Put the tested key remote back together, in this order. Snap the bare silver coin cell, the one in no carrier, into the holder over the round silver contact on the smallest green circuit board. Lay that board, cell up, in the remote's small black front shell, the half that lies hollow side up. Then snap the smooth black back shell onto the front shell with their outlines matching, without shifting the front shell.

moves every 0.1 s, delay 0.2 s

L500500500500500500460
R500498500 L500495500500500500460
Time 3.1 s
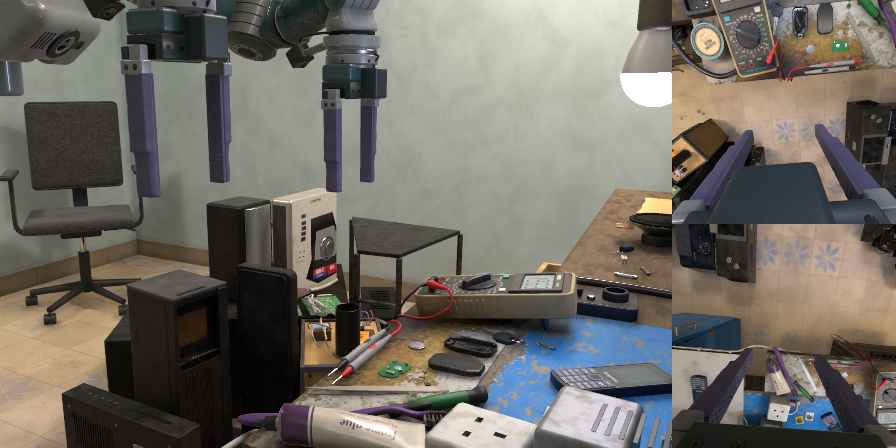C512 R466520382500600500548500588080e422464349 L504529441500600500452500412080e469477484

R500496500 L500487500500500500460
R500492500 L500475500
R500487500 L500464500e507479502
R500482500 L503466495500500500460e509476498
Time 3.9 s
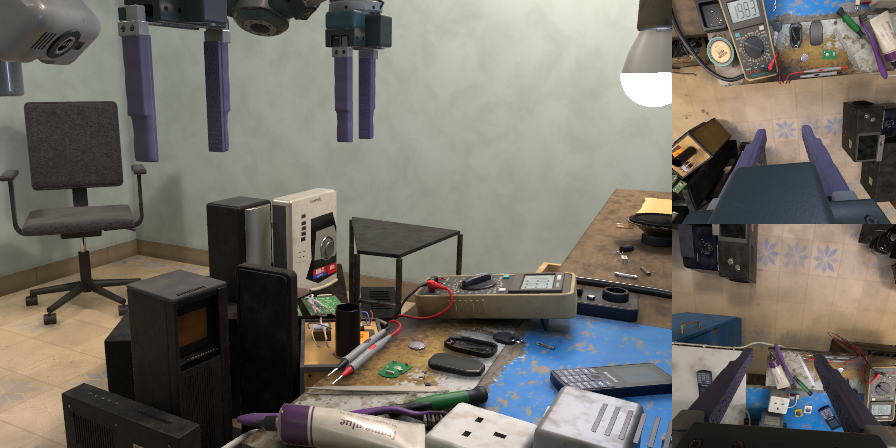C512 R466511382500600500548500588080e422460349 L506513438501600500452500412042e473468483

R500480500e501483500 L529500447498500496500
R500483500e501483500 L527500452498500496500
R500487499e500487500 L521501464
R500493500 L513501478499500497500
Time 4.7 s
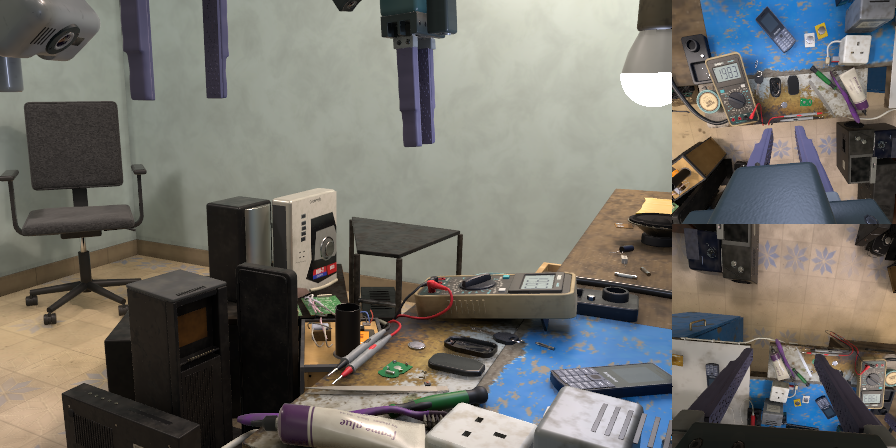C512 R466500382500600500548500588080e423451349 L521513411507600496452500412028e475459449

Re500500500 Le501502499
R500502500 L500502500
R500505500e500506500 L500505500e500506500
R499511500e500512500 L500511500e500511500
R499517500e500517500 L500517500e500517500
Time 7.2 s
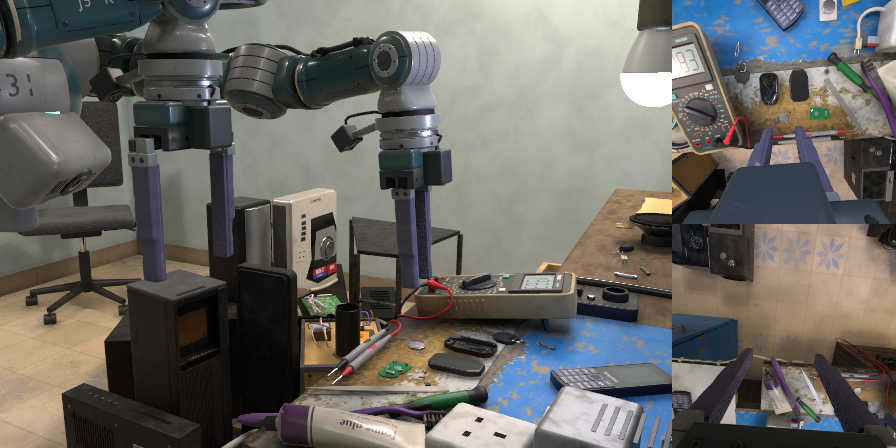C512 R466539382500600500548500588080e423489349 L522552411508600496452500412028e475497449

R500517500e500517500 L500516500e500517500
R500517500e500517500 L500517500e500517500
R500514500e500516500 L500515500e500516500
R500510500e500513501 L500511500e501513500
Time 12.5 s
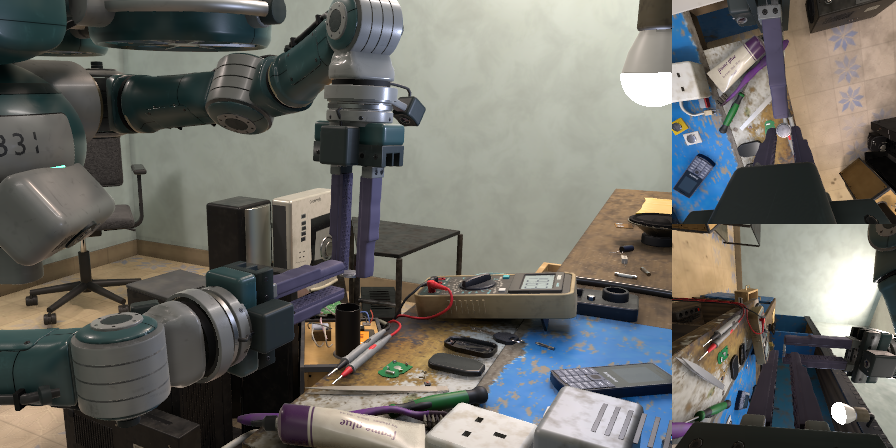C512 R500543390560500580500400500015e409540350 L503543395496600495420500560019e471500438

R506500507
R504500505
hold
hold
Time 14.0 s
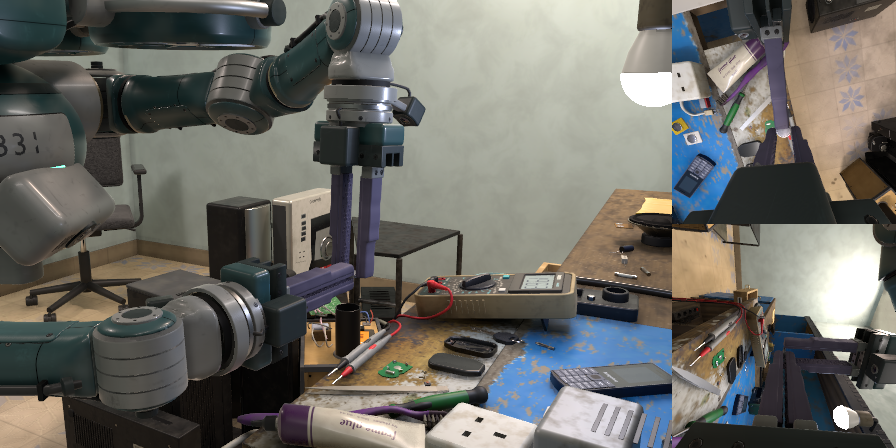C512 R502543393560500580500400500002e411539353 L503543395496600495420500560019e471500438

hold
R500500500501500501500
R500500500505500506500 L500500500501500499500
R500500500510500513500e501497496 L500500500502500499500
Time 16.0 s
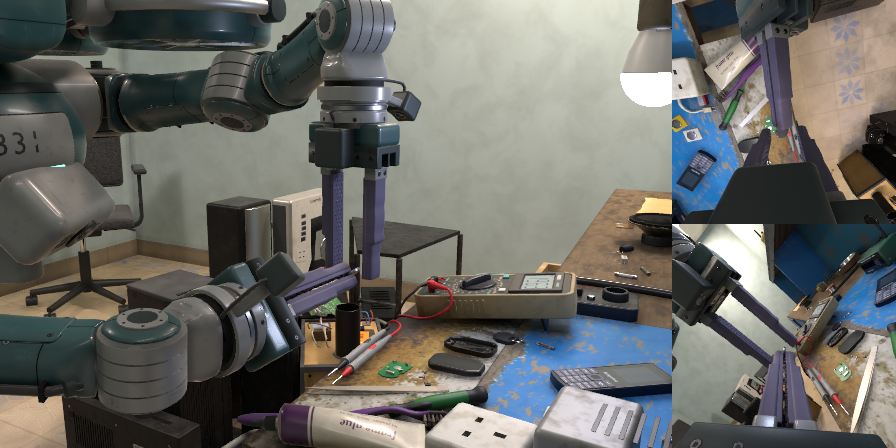C512 R502543393560500580541586469002e411535348 L503543395500600500420500560034e470499436

R500500500519500525500
R500500500512500515500
R500500500505500507500
hold
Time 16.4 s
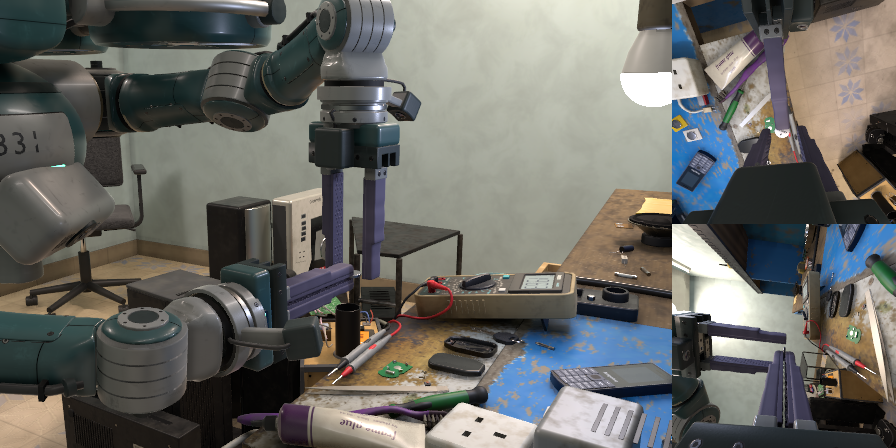C512 R502543393560500580499600501002e411534347 L503543395500600500420500560034e470499436

hold
R500500500
hold
Le499504497
hold
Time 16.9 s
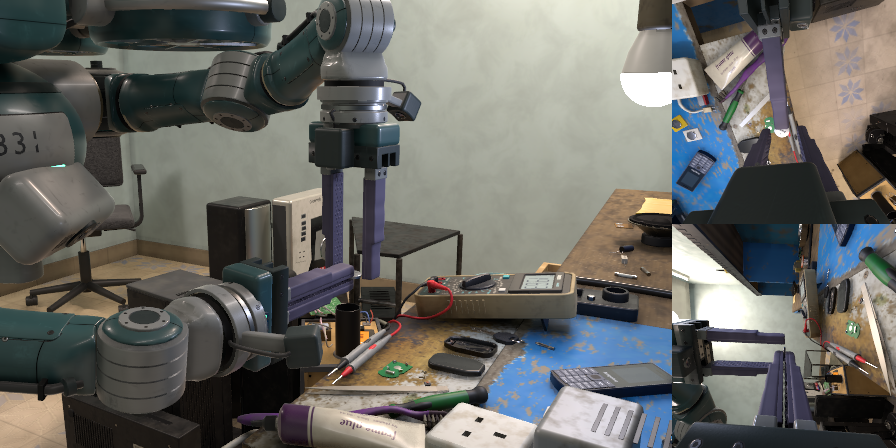C512 R502543393560500580496600503002e412532346 L503543395500600500420500560034e470499436

L500501500
L501501499
hold
hold
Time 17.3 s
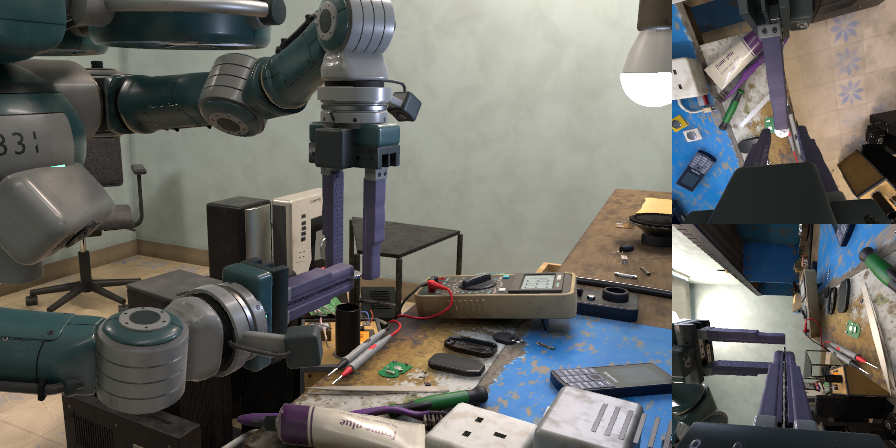C512 R502543393560500580496600503002e412532346 L503543395499600500420500560034e470500436

L501500500
L501500500500500500479
hold
hold
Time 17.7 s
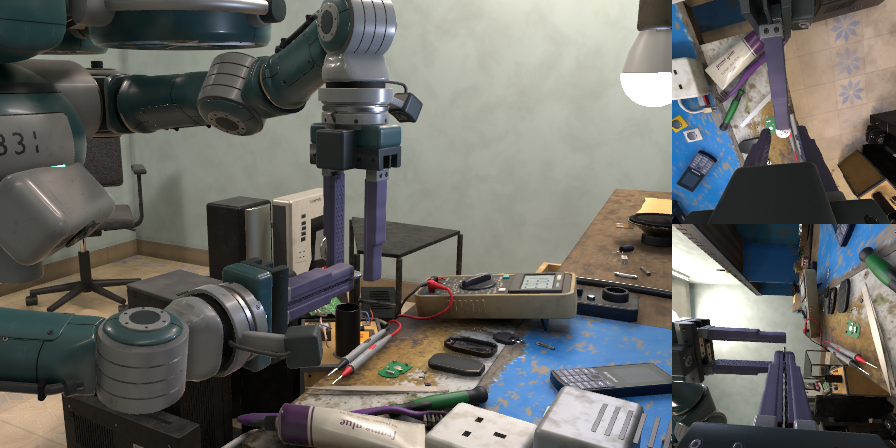C512 R502543393560500580496600503002e412532346 L504544394500600500420500560034e470500435

hold
hold
hold
hold
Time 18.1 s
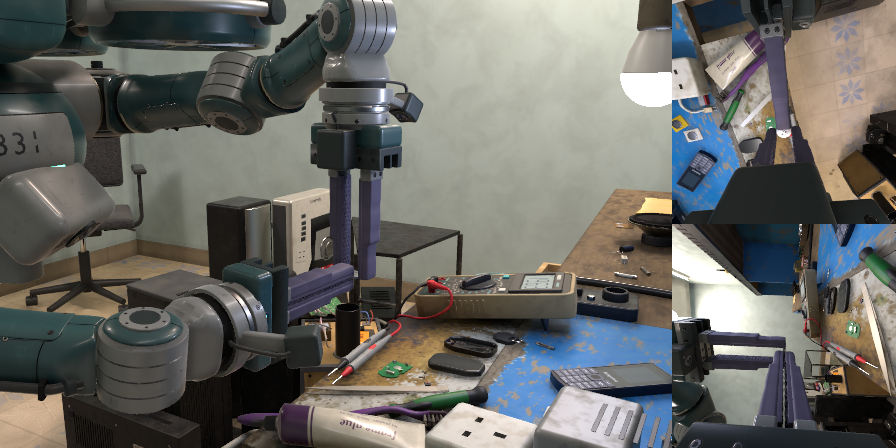C512 R502543393560500580496600503002e412532346 L504544394500600500420500560019e470500435

L500500500500500500492
hold
hold
hold
hold
hold
R500500500500500500514
R500500500500500500512
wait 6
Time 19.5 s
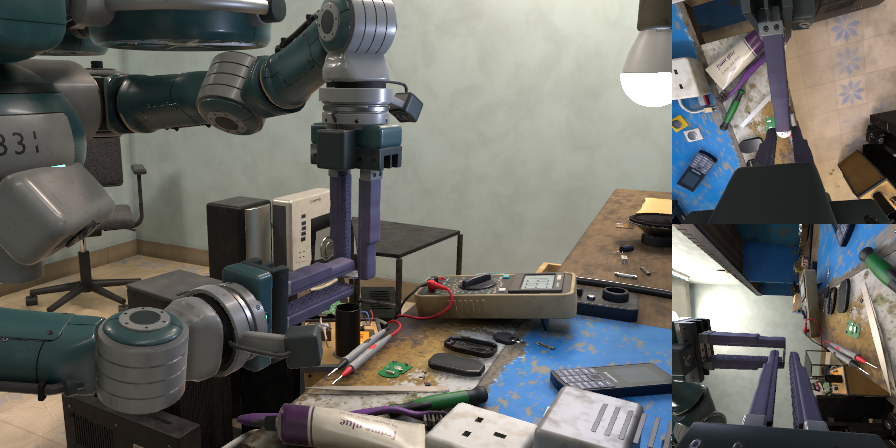C512 R502543393560500580496600503014e412532346 L504544394500600500420500560019e470500435

R498500497
R494500493
R487500483 L500501500500499500500
R480500470 L500503500500498499500
R476500462 L501512500499495497500
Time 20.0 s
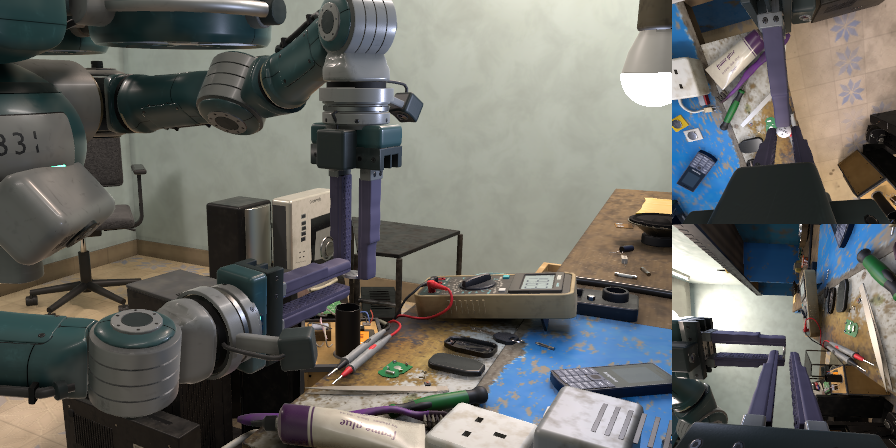C512 R500543391560500580496600503014e411532344 L504543394500600500420500560019e470500435

R475500459 L503526501497490495500e507533516
R477500462 L503537502496489495500e506539517
R480500466 L502541501497493497500e502533513
R485500473 L501534500
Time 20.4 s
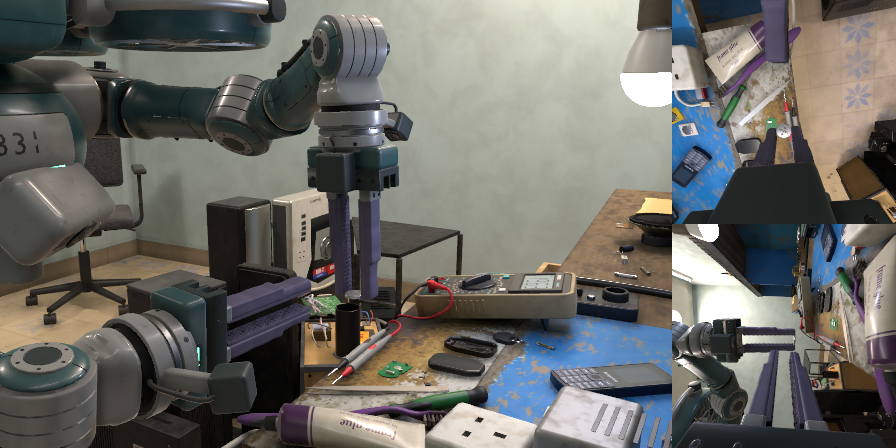C512 R492543377560500580496600503014e402532335 L504549394504600498416504554019e471506438

R491500483 L501520500500499500500
R496499492 L501507500
R499499497
R500500499
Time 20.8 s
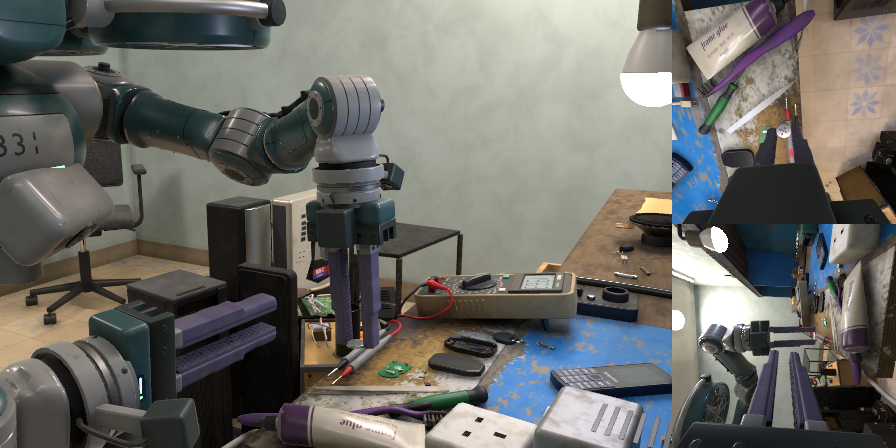C512 R485543365560500580496600503014e397531331 L505562395506600496412507548019e472516442

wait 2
L500500500
hold
L504500501
L510500503
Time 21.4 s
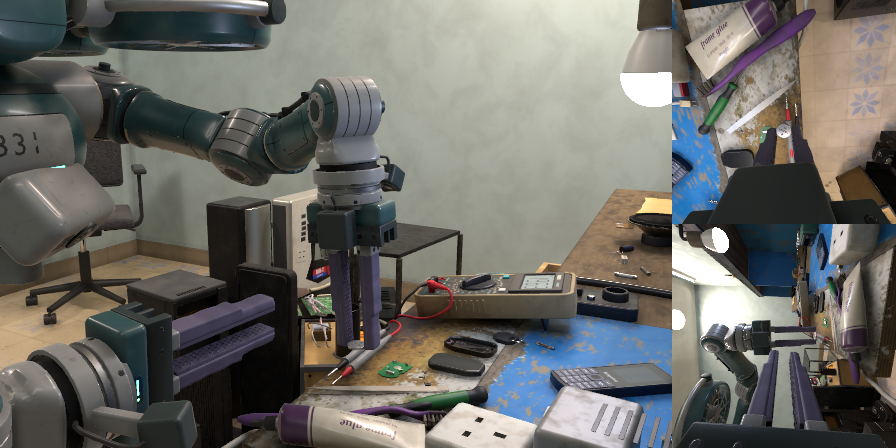C512 R485543365560500580496600503014e397531331 L505562395506600497413507548019e472516442

L519500505
L525501506
L522506505
L515511504
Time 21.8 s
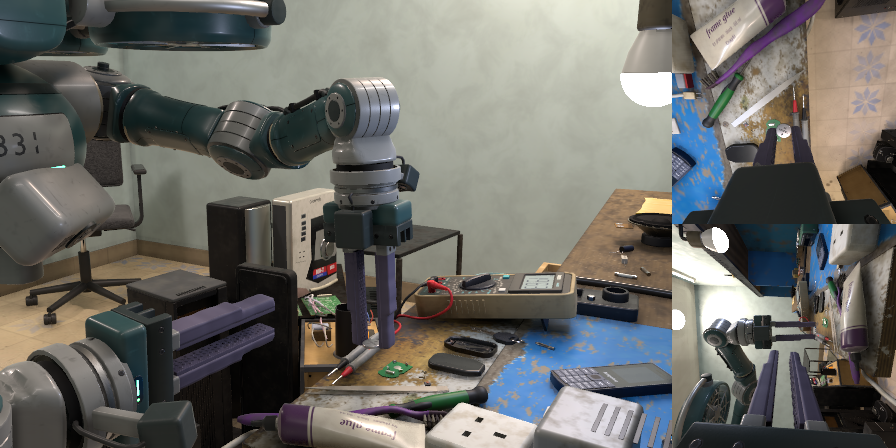C512 R485543365560500580496600503014e397531331 L510563396506600497413507548019e471514441

L508514502
L504513501
L501509500
L500506500
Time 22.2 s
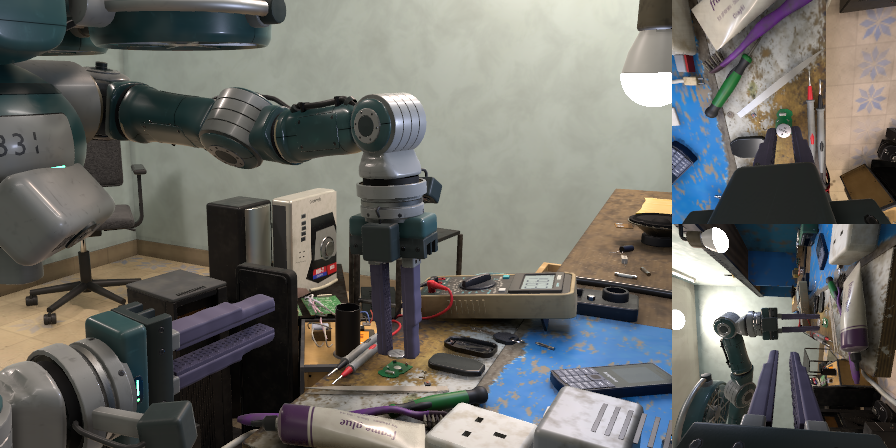C512 R485543365560500580496600503014e397531331 L516567398506600497413507548019e470510436

L500504500
L500504500
hold
L499503500
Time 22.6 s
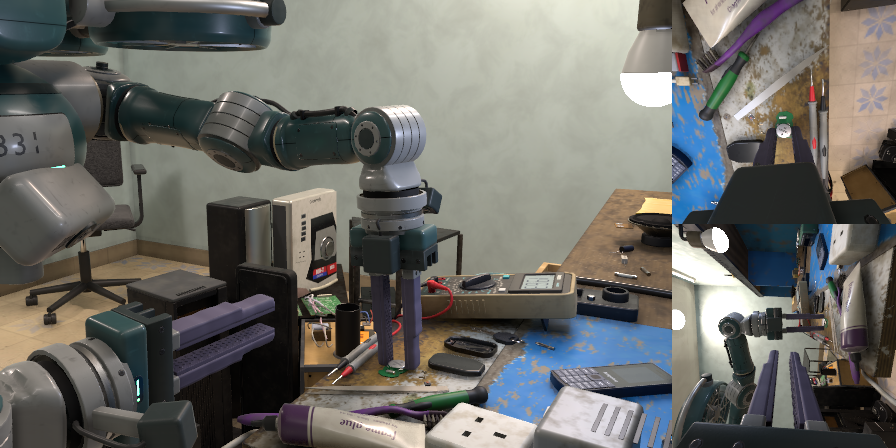C512 R485543365560500580496600503014e397531331 L516569398506600497413507548019e470511436

hold
hold
R499500500 L499501500
L499498500500501500500
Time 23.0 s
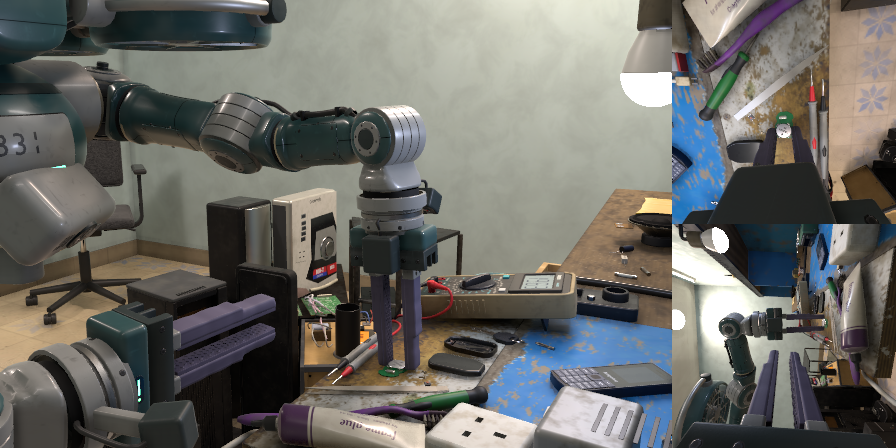C512 R485543365560500580496600503014e397531331 L516569398506600496413507548019e470512436

L499496500500505500500
L500494501500510500500
L501496503500523500500
L501498504500534500500
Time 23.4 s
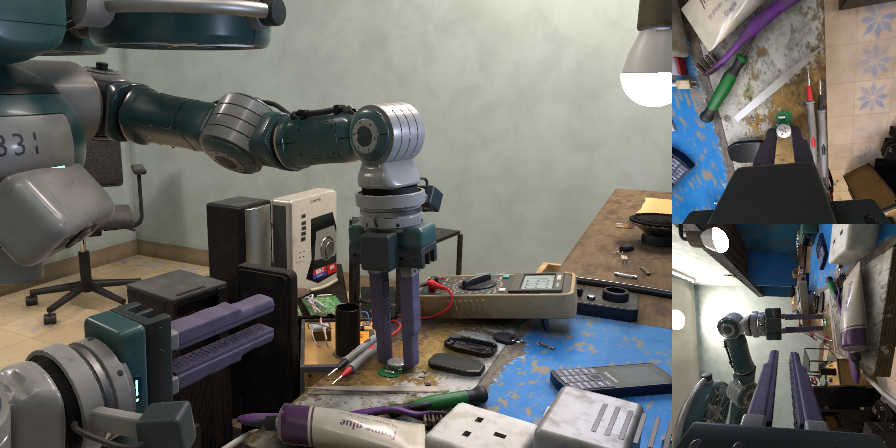C512 R485543365560500580496600503014e397531331 L515568398506600496415507552019e470512437

L500500504500532500500
L500500502500523500500
L500500501500513500500
hold
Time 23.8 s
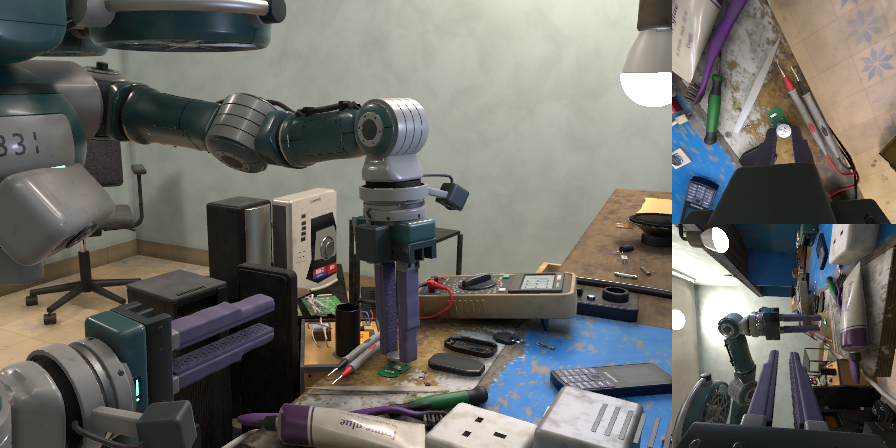C512 R485543365560500580496600503014e397531331 L516568399504600494442507581019e471512439

hold
hold
L500500500500493500500
L500500499500485500500
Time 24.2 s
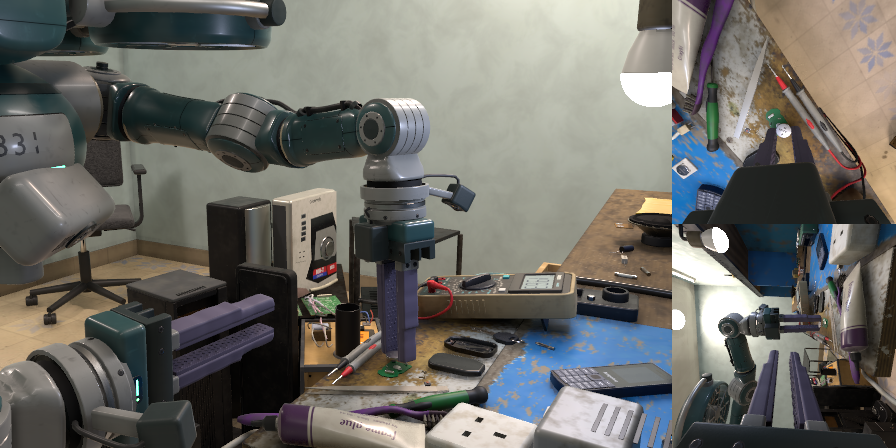C512 R485543365560500580496600503014e397531331 L516567399504600494449507586019e471512439

L500500498500474501500
L500500497500466501500
L500500497501469500500
L500501498501479500500
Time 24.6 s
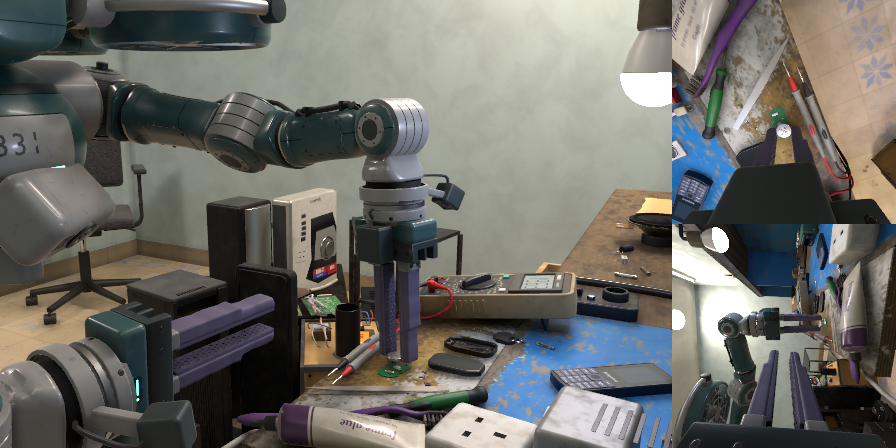C512 R485543365560500580496600503014e397531331 L516568399505600495433507574019e471512438

L500502498500489500500
L500503499
L500504500
L500503501
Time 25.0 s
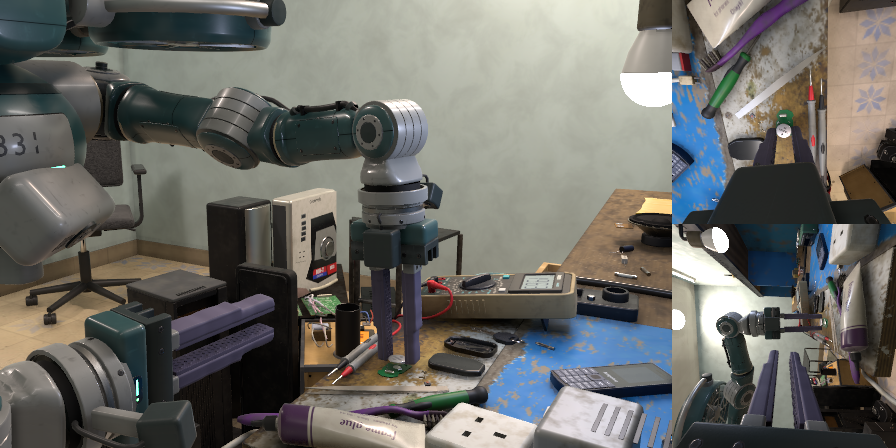C512 R485543365560500580496600503014e397531331 L516568398506600497412507547019e469510435

L498502503501500501500
L497501505501500502500
L497500506501500502500
L497500505501500502500
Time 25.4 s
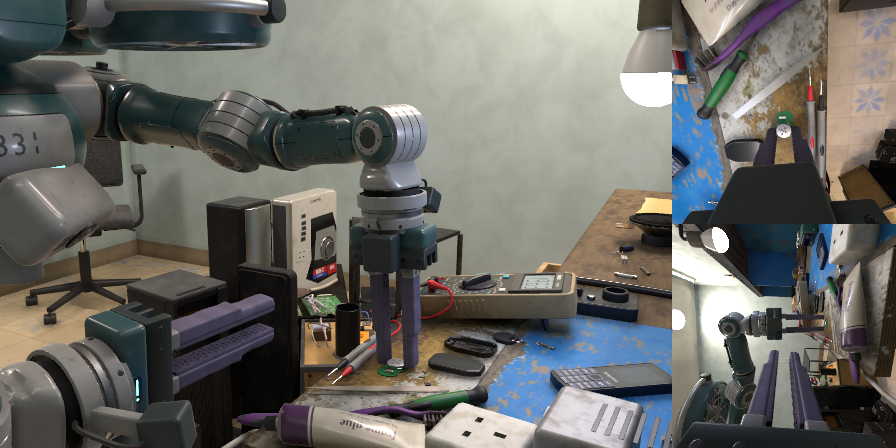C512 R485543365560500580496600503014e397531331 L515569398505600497412506547019e470511436

L498502504501500502500
L499503501
L500504500
L500505500
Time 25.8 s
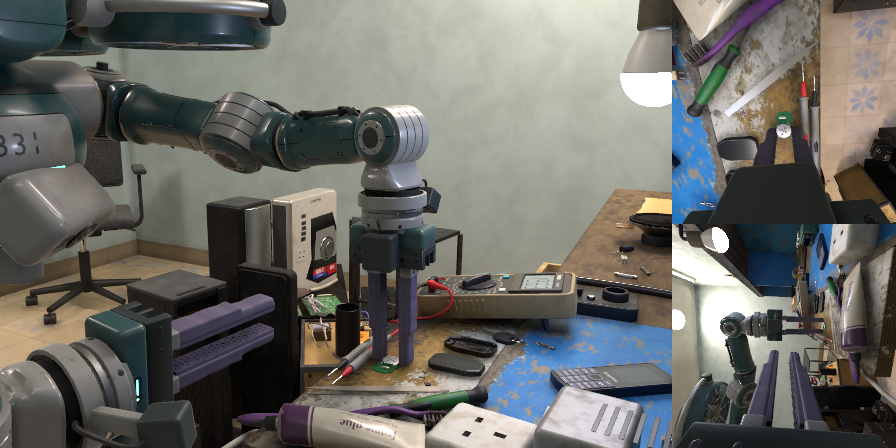C512 R485543365560500580496600503014e397531331 L514569400502600498412503547019e470512437

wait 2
L500503500
L500500500
L500498500
L500496500
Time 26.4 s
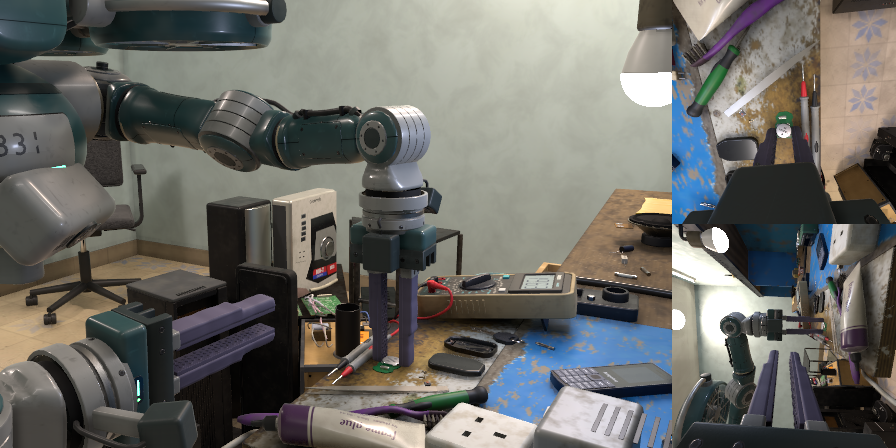C512 R485543365560500580496600503014e397531331 L514569400502600499412502547019e470511436

L500496500
hold
hold
hold
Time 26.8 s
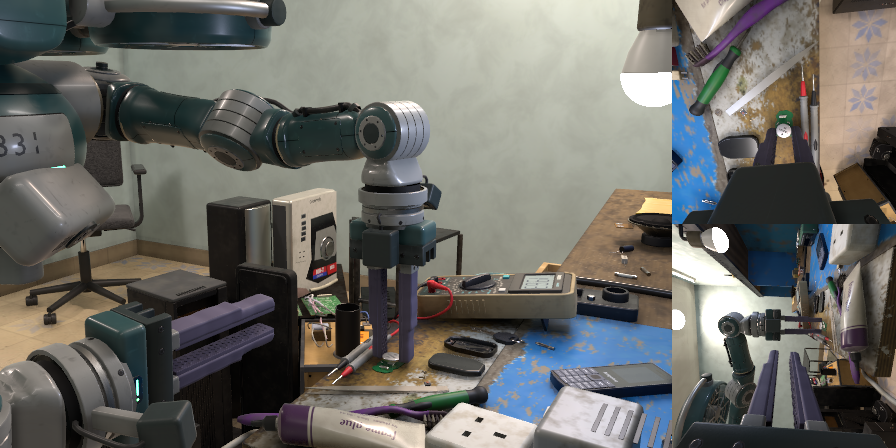C512 R485543365560500580496600503014e397531331 L514568400502600499412503547019e470511436

L500501500
L500502500
L500503500
L500502500500500500515
L500502500500500500503
hold
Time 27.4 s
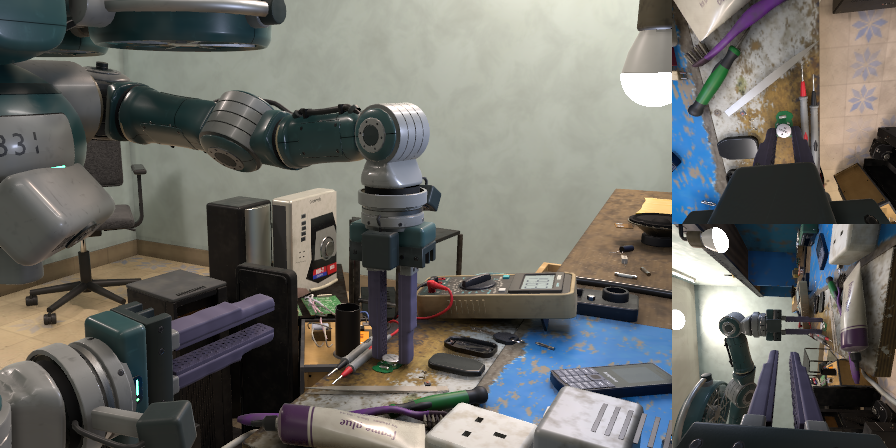C512 R485543365560500580496600503014e397531331 L514569400502600499412503547019e470511436

L500500500
hold
hold
hold
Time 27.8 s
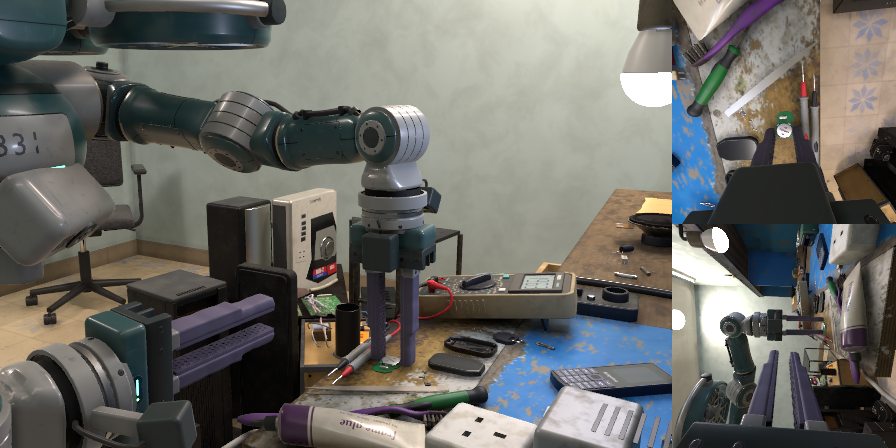C512 R485543365560500580496600503014e397531331 L514569400502600499412503547023e470511436

hold
L500499500
L500499500500500500491
hold
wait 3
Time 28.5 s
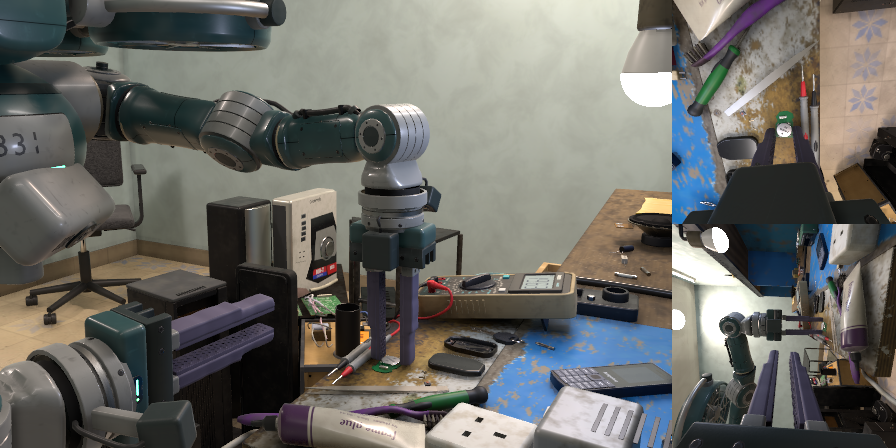C512 R485543365560500580496600503014e397531331 L514569400502600499412503547022e470511436

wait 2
L500500500500500500492
hold
L500502500
L500503500
L500504500
L500506500
hold
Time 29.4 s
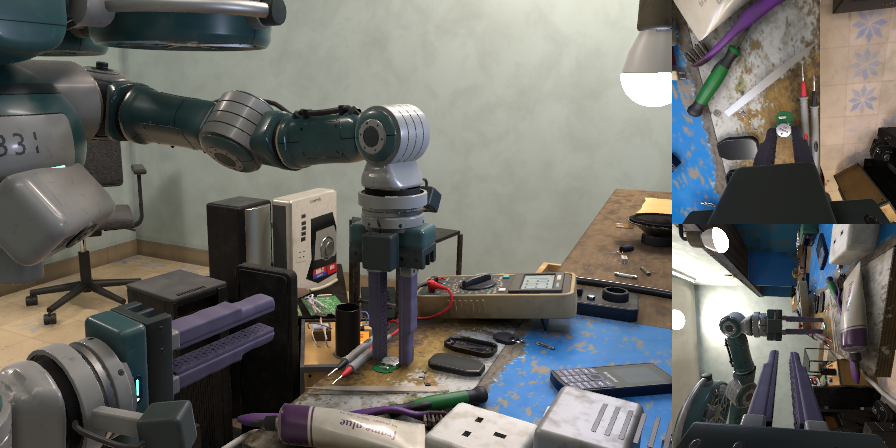C512 R485543365560500580496600503014e397531331 L514569400502600499412503547019e470511436

hold
L499503500
L499501500
L499498500
L500496500
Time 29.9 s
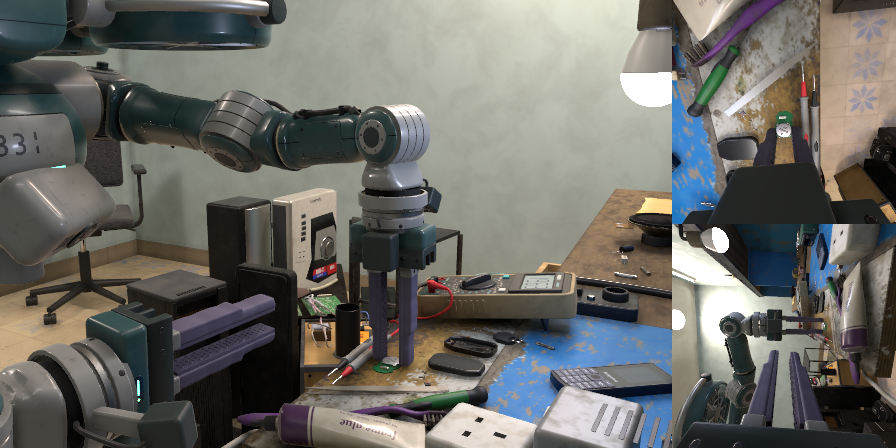C512 R485543365560500580496600503014e397531331 L514569400502600499412503547019e470511436

hold
L500498500
hold
hold
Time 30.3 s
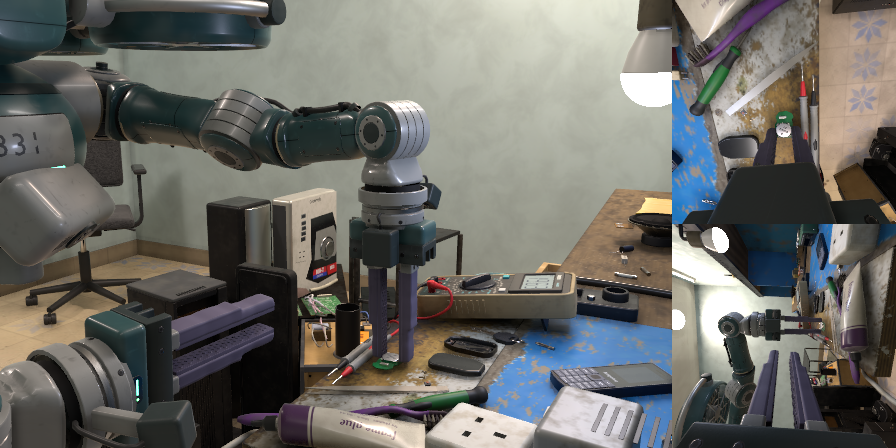C512 R485543365560500580496600503014e397531331 L514568400502600499412502547019e470511436

L501500501500506500500
L502500501500513499500
L503501501500522498500
L504502501501528498500
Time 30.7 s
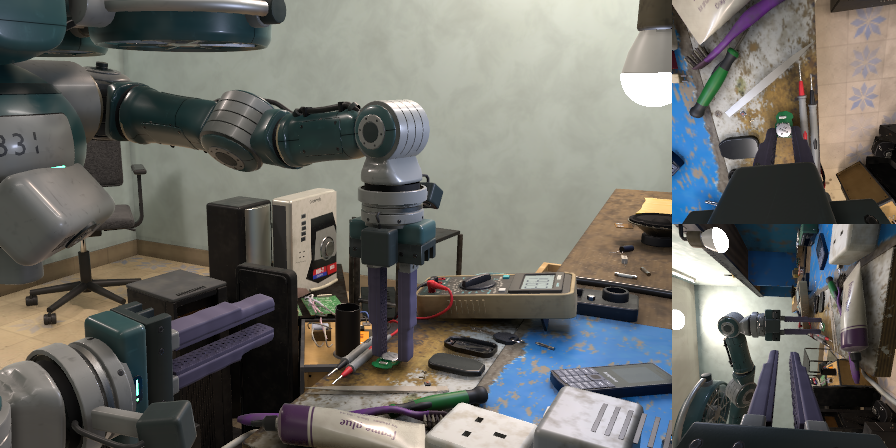C512 R485543365560500580496600503014e397531331 L514568400502600499413503550019e470511437

L503503501501525498500
L502502500500518499514
L501502501500509499505
hold
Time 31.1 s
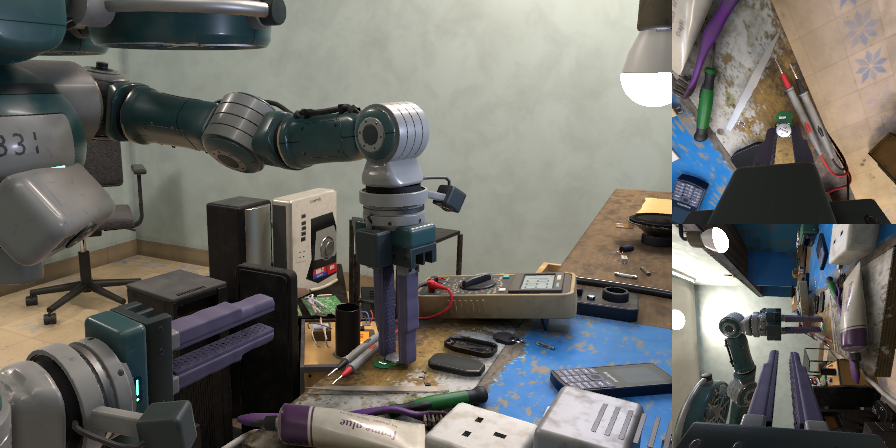C512 R485543365560500580496600503014e397531331 L516569401505600498437504578019e470512438

hold
hold
L500500500501500499500
L500499500503500497500
L500499500507499493500
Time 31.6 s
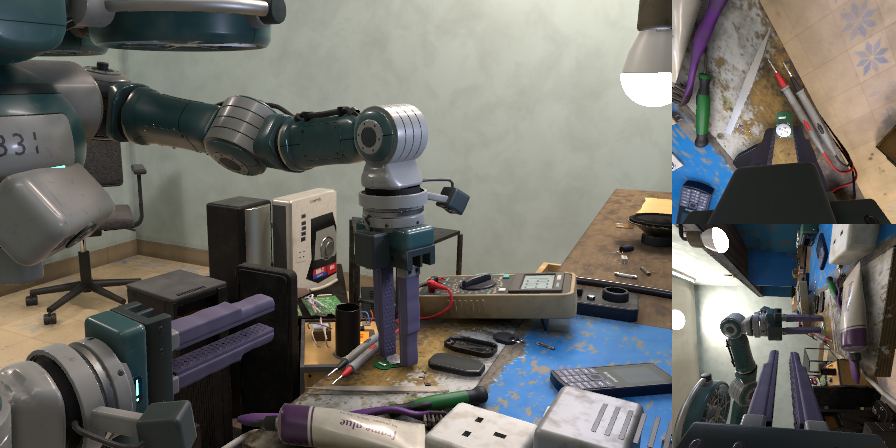C512 R485543365560500580496600503014e397531331 L516569401505600498441505581024e471513439

L501499500510499490500
L500500499511500489500
L499500500511500489500
L500500500508500491500
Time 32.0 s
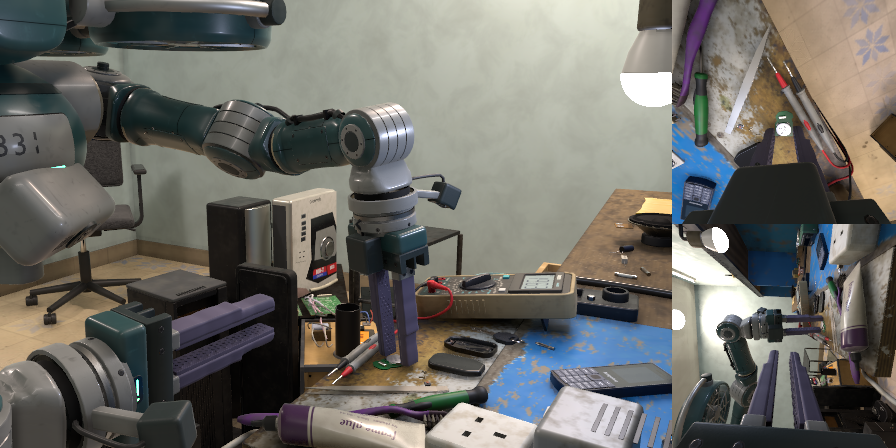C512 R485543365560500580496600503014e397531331 L516569401514599507441503581024e470514438

L500500500505500494500
hold
hold
hold
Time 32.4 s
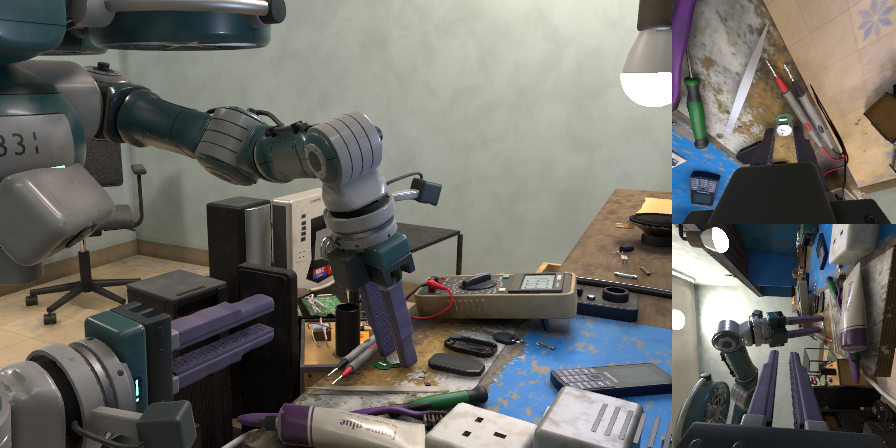C512 R485543365560500580496600503014e397531331 L516569401525595518441501581024e469516435

L500500500500500500489
hold
hold
hold
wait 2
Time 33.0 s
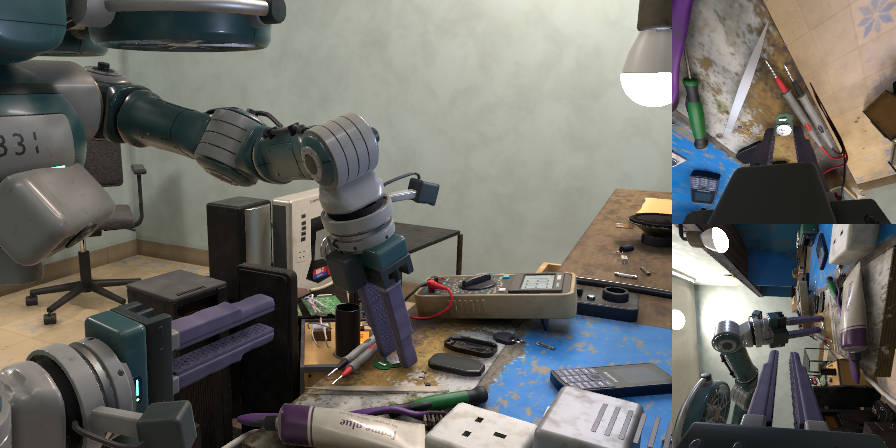C512 R485543365560500580496600503014e397531331 L516569401527595519441500581024e468516435

hold
L500500500500500500492
L500496500
L500490500
L501485500500501500500
L501485501501503500500e504489502
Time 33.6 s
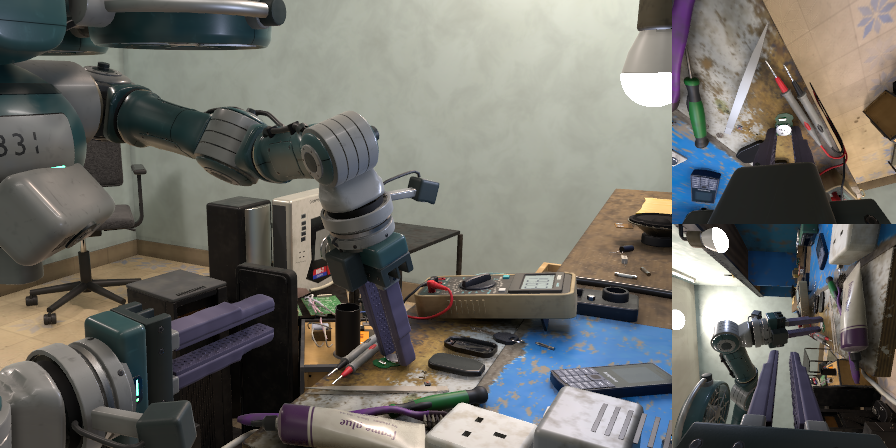C512 R485543365560500580496600503014e397531331 L516568401527595519441500581019e469516435

L503489501501511500500e506494511
L506494502500523500500
L508499503499534500500
L510501503499543499500
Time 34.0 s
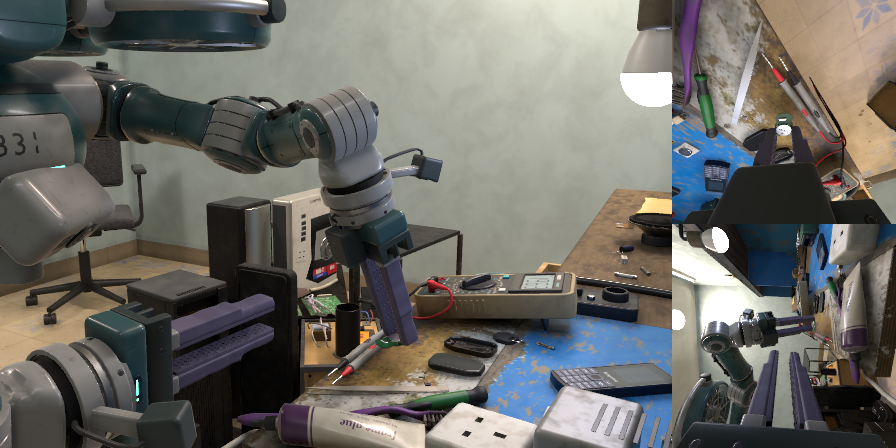C512 R485543365560500580496600503014e397531331 L517562401529594517450500587019e470512437

L512501503500547499500
L512500503500548499500
L511500503500543499500
L509500503500535498500
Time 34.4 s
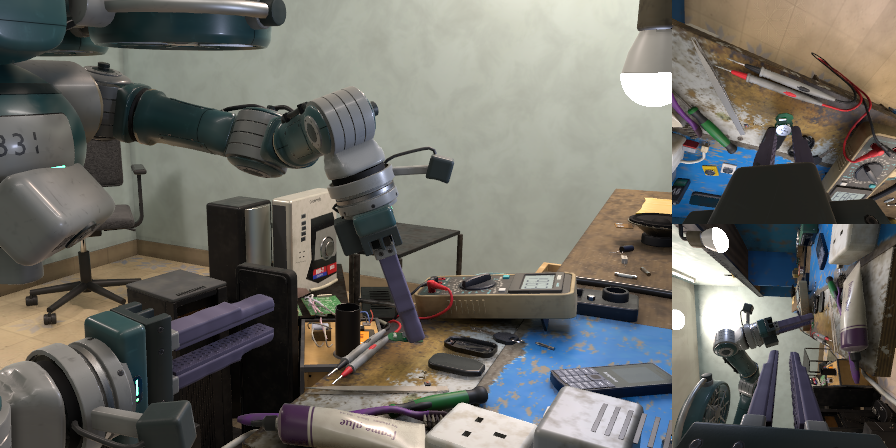C512 R485543365560500580496600503014e397531331 L520563402534594499501500600019e475516451

L505500501500523499500
L502500500500512500500
L501500500500505500500
hold
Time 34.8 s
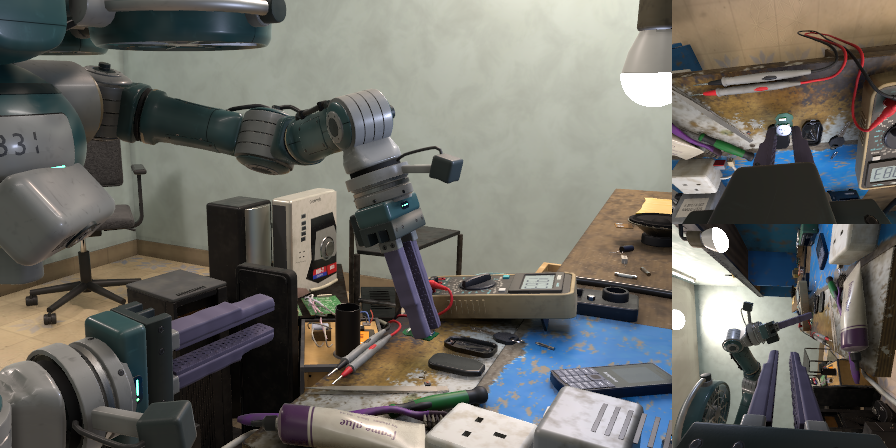C512 R485543365560500580496600503014e397531331 L524562403531594482551500586019e476516460

hold
hold
L508500502
L517500504
L529500507
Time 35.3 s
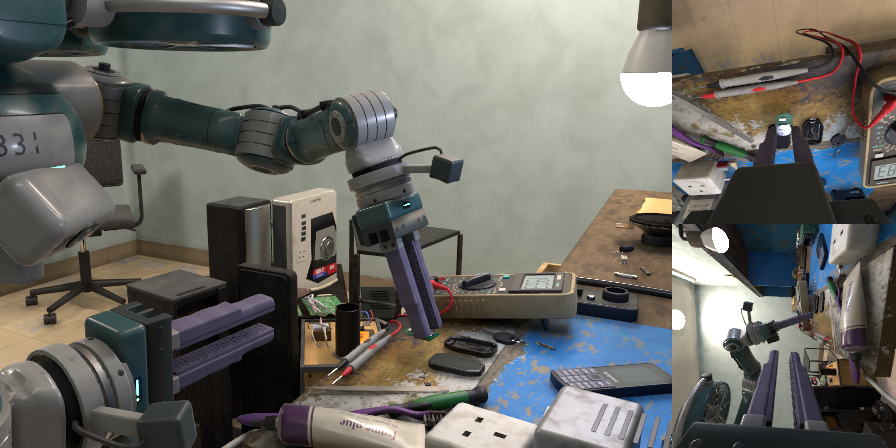C512 R485543365560500580496600503014e397531331 L524562403530593481553500585019e476516460

L535502508
L529506507
L516509504
L507509502
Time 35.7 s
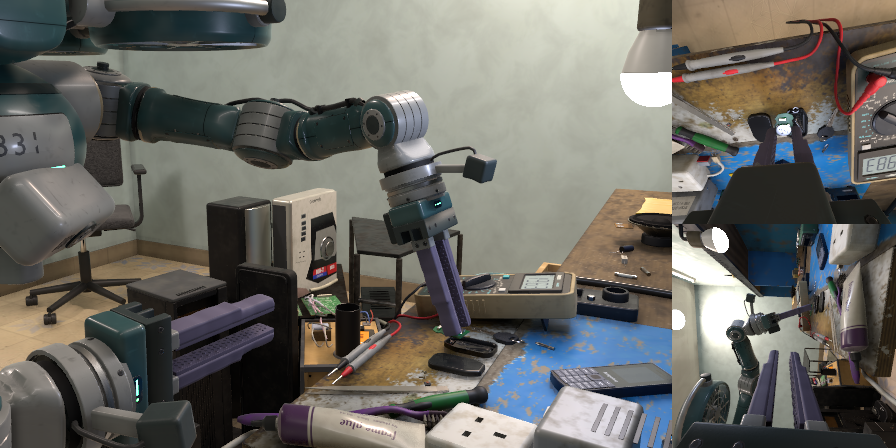C512 R485543365560500580496600503014e397531331 L534563406529594481553500585019e476513454

L502507501
L501505500
L500503500500500500514
L500501500500500500509
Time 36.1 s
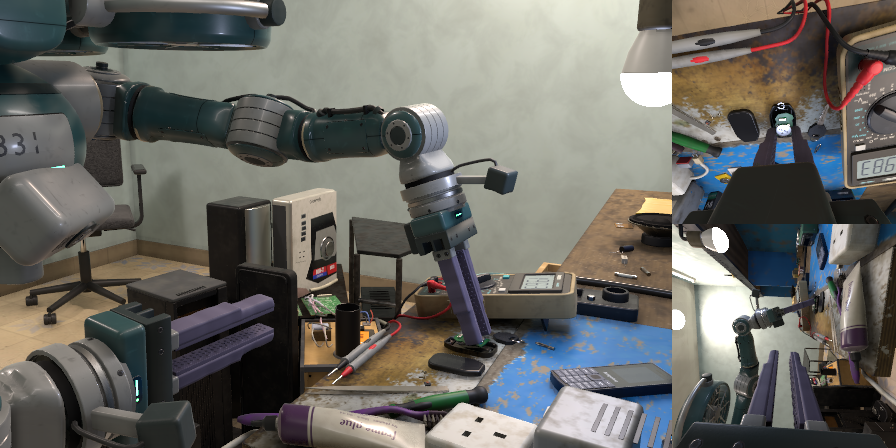C512 R485543365560500580496600503014e397531331 L539566407530593481552500585019e475512450

hold
L500500500
hold
hold
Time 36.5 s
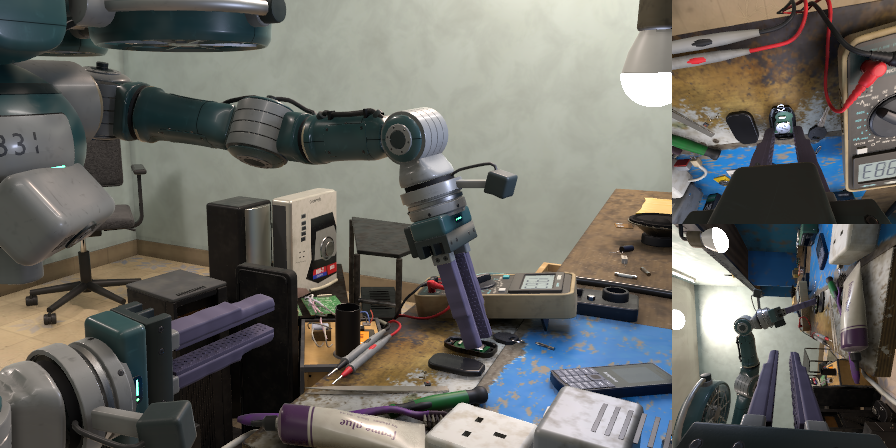C512 R485543365560500580496600503014e397531331 L539567407530593482552500585028e475512450

L500499500500500500514
L500494500
L500488499
L497487496
L493490491500499501500
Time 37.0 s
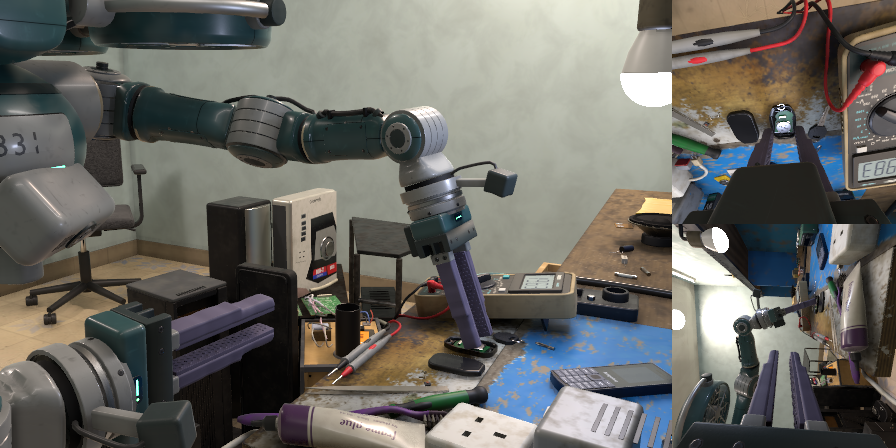C512 R485543365560500580496600503014e397531331 L539566407530593482552500585028e475512450

L486495482501497502500
L481498473501496502500
L484500476501497502500
L490500486
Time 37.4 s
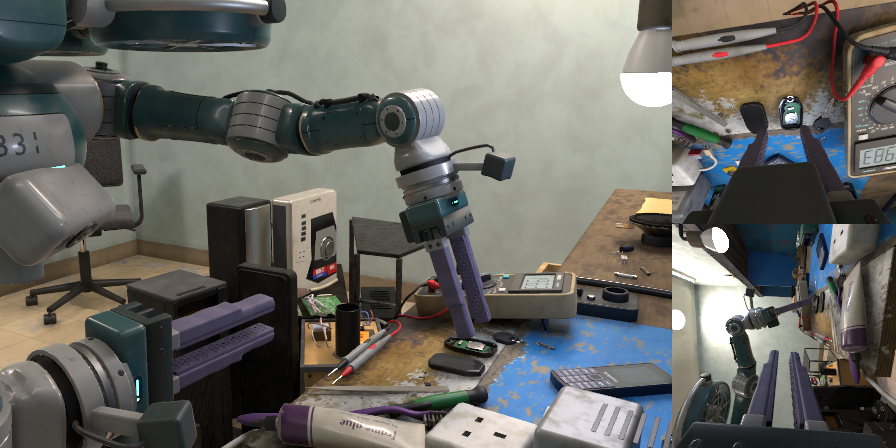C512 R485543365560500580496600503014e397531331 L536562403530594482551500586042e475510448

L496500495
hold
hold
hold
